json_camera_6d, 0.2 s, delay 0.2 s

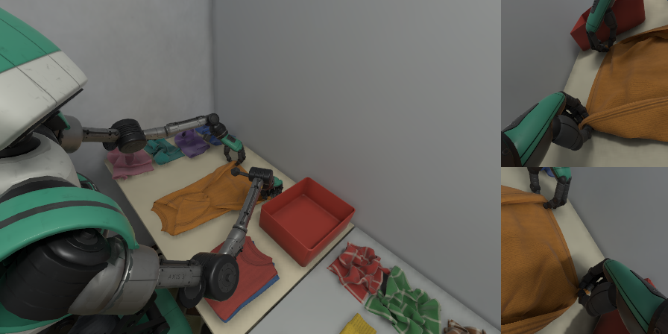R 64 120 956, 2 80 60, 39 -56 73, 3, tips 17 42 120, 20 57 123, 4 62 124, -12 62 122, -27 63 109. L -78 -21 1113, -4 78 63, -97 -18 15, 10, tips 16 -38 121, 21 -63 123, 4 -65 124, -13 -64 122, -28 -66 109. Base. Camera 707, 8 -77 -63
{"right": {"position": [0.064, 0.120, 0.956], "rotation": [-0.921, -0.216, 0.323, 0.388, -0.565, 0.729], "gripper": 0.003, "thumb": [0.017, 0.042, 0.120], "index": [0.020, 0.057, 0.123], "middle": [0.004, 0.062, 0.124], "ring": [-0.012, 0.062, 0.122], "little": [-0.027, 0.063, 0.109]}, "left": {"position": [-0.078, -0.021, 1.113], "rotation": [-0.233, 0.603, -0.763, -0.971, -0.180, 0.155], "gripper": 0.010, "thumb": [0.016, -0.038, 0.121], "index": [0.021, -0.063, 0.123], "middle": [0.004, -0.065, 0.124], "ring": [-0.013, -0.064, 0.122], "little": [-0.028, -0.066, 0.109]}, "base": [0.000, 0.000, 0.000]}

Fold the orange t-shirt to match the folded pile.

{"right": {"position": [0.064, 0.125, 0.956], "rotation": [-0.921, -0.216, 0.323, 0.388, -0.562, 0.730], "gripper": 0.000, "thumb": [0.017, 0.047, 0.119], "index": [0.020, 0.052, 0.123], "middle": [0.004, 0.059, 0.124], "ring": [-0.012, 0.059, 0.122], "little": [-0.027, 0.060, 0.109]}, "left": {"position": [-0.078, -0.019, 1.114], "rotation": [-0.233, 0.603, -0.763, -0.971, -0.180, 0.155], "gripper": 0.000, "thumb": [0.017, -0.045, 0.119], "index": [0.020, -0.056, 0.123], "middle": [0.004, -0.060, 0.124], "ring": [-0.013, -0.060, 0.122], "little": [-0.028, -0.062, 0.109]}, "base": [0.000, 0.000, 0.000]}
